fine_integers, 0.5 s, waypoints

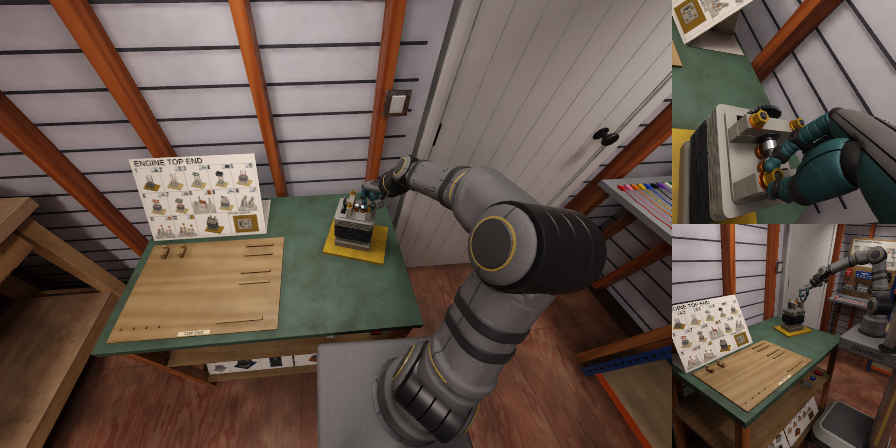R 523 22 229, 1 1 -100, 88 47 1, 0, tips 6 31 105, 20 45 105, 6 38 58. Base. Camera 16 154 746, 65 -4 -76, -6 -100 0
52275,2185,22883,16176,26904,126,0,634,3085,10499,1974,4538,10491,556,3794,5832,0,0,0

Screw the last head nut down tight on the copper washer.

52332,2162,22883,16185,26893,130,0,1550,4029,10101,1480,3995,10181,556,3788,5748,5,12,0
